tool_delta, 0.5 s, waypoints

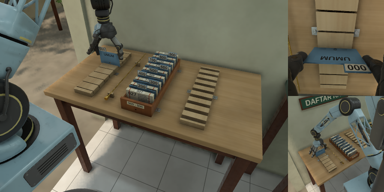R -205 522 986, 0 100 0, -91 0 41, 121, tips 0 -75 176, 30 110 169, 0 69 178, -30 112 167. Base. Camera 613, -1 64 77, 100 2 0

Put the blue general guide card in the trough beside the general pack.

R539454419500500500485t500506501i500501499m500492501r500488506 B500500500
